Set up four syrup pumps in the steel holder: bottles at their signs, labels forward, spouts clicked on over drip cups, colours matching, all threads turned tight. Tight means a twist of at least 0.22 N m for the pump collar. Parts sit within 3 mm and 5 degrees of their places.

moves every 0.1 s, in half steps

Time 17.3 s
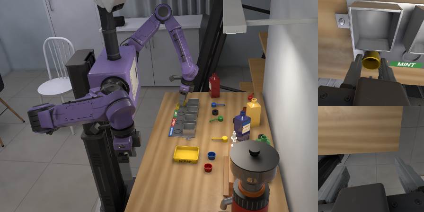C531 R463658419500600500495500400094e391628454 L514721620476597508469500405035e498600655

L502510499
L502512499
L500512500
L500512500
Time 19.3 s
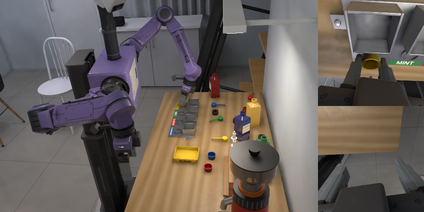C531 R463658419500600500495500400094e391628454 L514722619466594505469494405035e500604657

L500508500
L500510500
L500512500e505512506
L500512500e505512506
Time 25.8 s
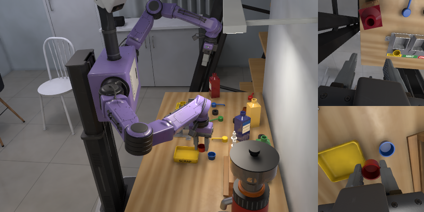C531 R527712504500600500593500463035e471648442 L552673644479598507470500405054e487595664

R462470641500562500500e584492550
R461478644501562502500e593488564
R462486645501562502500e596484573
R461492644501562502500e596486587
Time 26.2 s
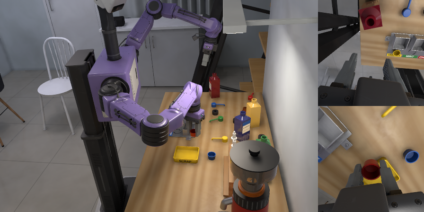C531 R521708527500600500575500434035e485646452 L552673644479598507470500405054e487595664

R462494645502562499500e593480595
R460498646502562499500e588480608
R460502646502562499500e583478620
R460504646502562499500e574480629
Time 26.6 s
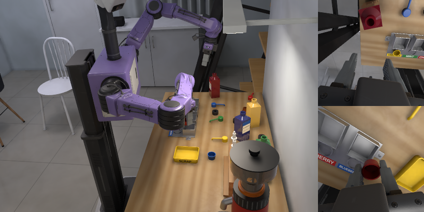C531 R515708550500600499549500413035e500643469 L552673644479598507470500405054e487594664

R461510644502562499500e563480634
R464518636502560499500e550490636
R471536610502556499500e535506614
R479556579503550501500
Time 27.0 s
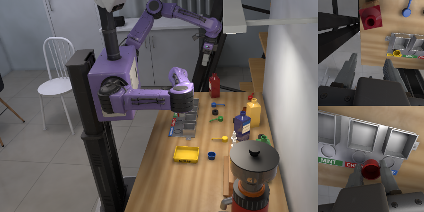C531 R509710572500600499518499402035e509640490 L552673644479598507470500405054e487594664

R489568545503542501500
R494568521503534501500
R499550507502522499500
R501528502502512499500
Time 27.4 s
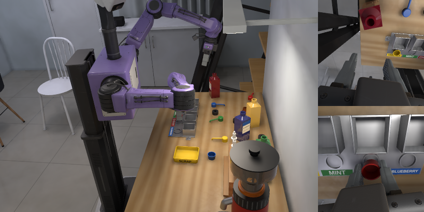C531 R507721578500600500497500400035e511644497 L552673644479598507470500405054e487594664

hold
hold
hold
hold
R499502498
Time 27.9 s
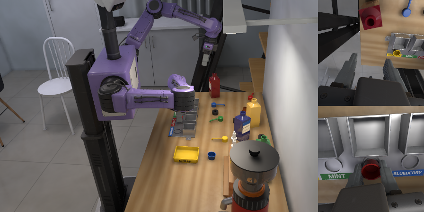C531 R507722578500600500495500400035e511645497 L552673644479598506470500405054e487594664

R499506498501500502500e498516492
R499510498e499514498
R500512500e499516498
R500512500e500506500
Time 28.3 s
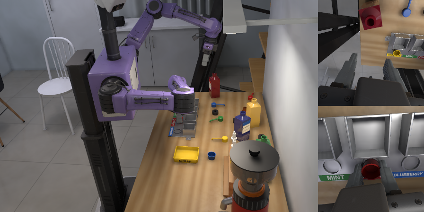C531 R507724577499600500495500400035e510647496 L552673644479598506470500405054e487594664

R500510500e499510498
R500510500e500504500
R500510500e500504500
R500508500e500504500
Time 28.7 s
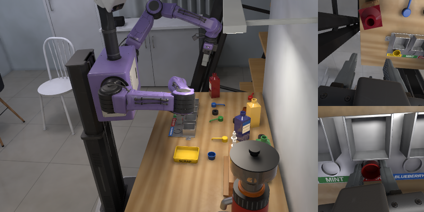C531 R507725578499600501495500400035e510648496 L552673644479598506470500405054e487594664

hold
hold
hold
R500502500500500500519
hold
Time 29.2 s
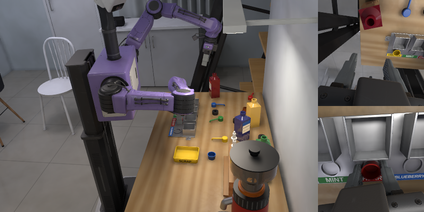C531 R507725578499600501495501400052e510648496 L552673644479598507470500405054e487594664

hold
hold
R500486500
R500462500
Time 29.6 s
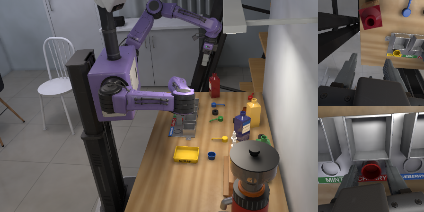C531 R507725578499600501495501400054e510648496 L552673644479598506470500405054e487594664

R502440495e500462491
R504428489e498458483 Le500500500
R511432468e491462460
R523448438e484470435
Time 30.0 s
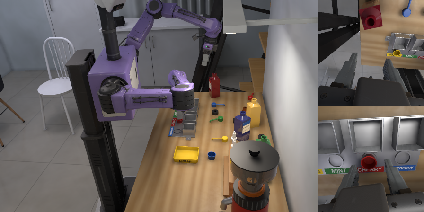C531 R508714575499600501495501400054e510642493 L551673644479598506470500405054e487594664

R538466408e472480407
R547480386e463492396
R551490375e452500388
R553494372e445504391
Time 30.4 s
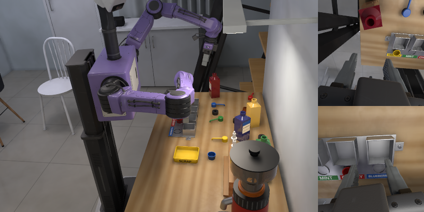C531 R516711557499600501495501400054e505640478 L552673644479598506470500405054e487594664

R552498370e439506398
R552498370e436510404
R552498370497500499500e433508413 Le503498501
R552502368e430508421
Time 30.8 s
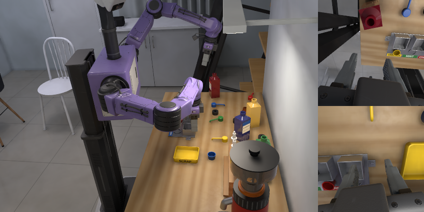C531 R525710537499600501495501400054e495641461 L552673644479598506470500405054e487594665

R552504368e434510432
R554502369e436506442
R553504372e439508447
R551512373
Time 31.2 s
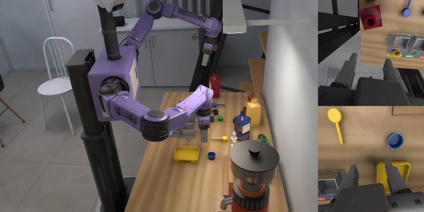C531 R533711516500600501495501400054e484642451 L552673644479598506470500405054e487595665

R544520390
R533530417
R521530447
R511522472
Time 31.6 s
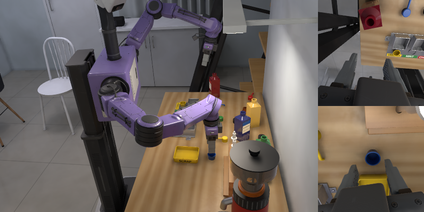C531 R539715503499600500495500400054e479644447 L552673644479598506470500405054e487595665

hold
hold
hold
hold
R498518501
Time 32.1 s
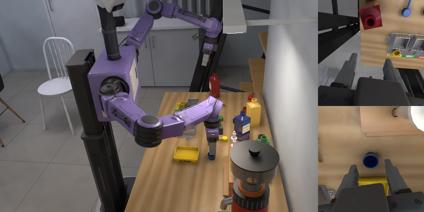C531 R539716502500600500495500400054e478645447 L552673644479598507470500405054e487595665

R498536501500500500497
R498548501
R501550502500500500497e504526505
R500540500e501522502
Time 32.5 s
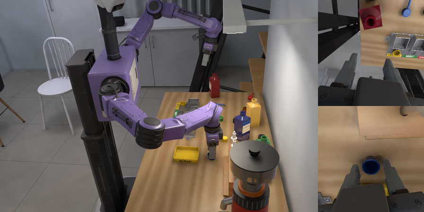C531 R539722502500600500495500400048e479647447 L552673644479598507470500405054e487595665

R498530501500500500497e501518502
R500518500e500506500
R498510501499500498497
R500504500
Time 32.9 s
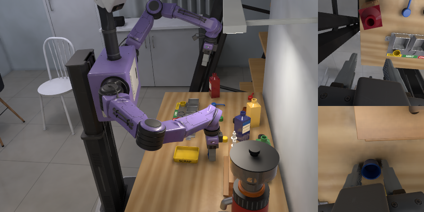C531 R539726502500600500495500400042e480649448 L552673644479598506470500405054e487595665

hold
hold
R500500500500500500497
hold
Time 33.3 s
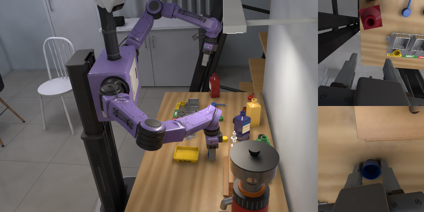C531 R539726502500600500495500400039e479649448 L552673644479598507470500405054e487595665

R500500500500500500497
hold
R500500500500500500497
hold
R498496501
R497480504500500500497
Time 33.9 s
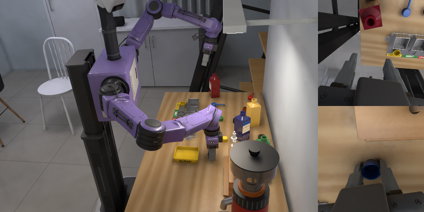C531 R539726502500600500495500400036e479649448 L552673644479598507470500405054e487595665

R494460510
R480442532
R465432555
R449432578e512476507
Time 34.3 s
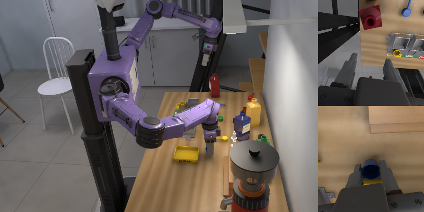C531 R536719506500600500495500400035e479645447 L552673644479598507470500405054e487595665

R440436591e520476515
R432448602501500502500e531478523
R428460608e543480534
R426474614
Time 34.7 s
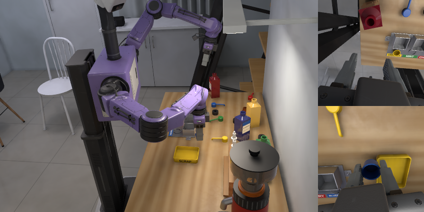C531 R526710522500600500495500400035e484642450 L552673644479598507470500405054e487594665

R425484615
R425494615
R423500615e565490575
R425508615e566496581
